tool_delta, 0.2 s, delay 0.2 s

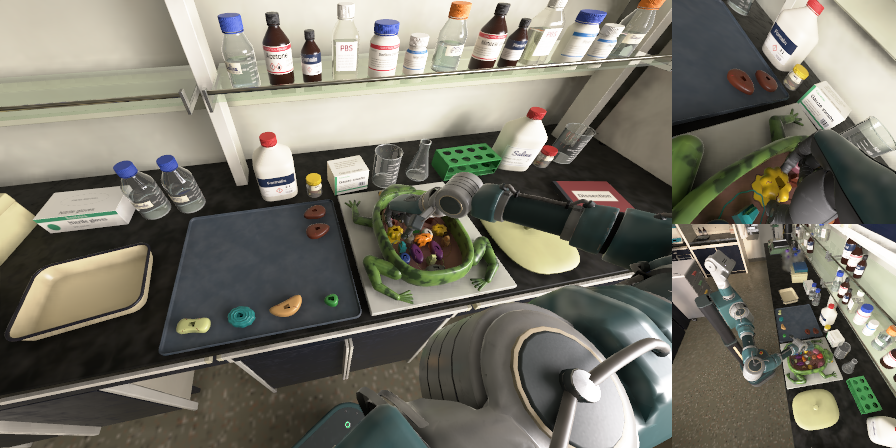R 166 544 444, 0 100 0, -64 0 77, 21, tips 15 22 124, 15 71 125, 6 44 65, -10 41 58, -22 41 52. Base. Head -38 49. Camera 602, 0 76 65, 100 0 0

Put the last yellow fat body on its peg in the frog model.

R501499510500500500485t501506499i501494499m500500501r500500500l501499501 B500500500 E501500
